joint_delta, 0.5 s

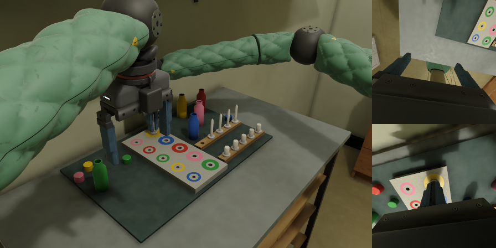R joints 97 25 -103 77 -82 81 -128, 925 -79 52, 0 0 -100, -2 -100 0, 8. L joints 118 57 -95 123 -67 97 -113, 595 240 302, 0 0 -100, 0 -100 0, 110. Torso joints 589. Base. Camera 236 523 610, 57 -64 -51, -74 -67 1

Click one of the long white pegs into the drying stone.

R490498497495494493498492 L499498499497500500498500 B500500500
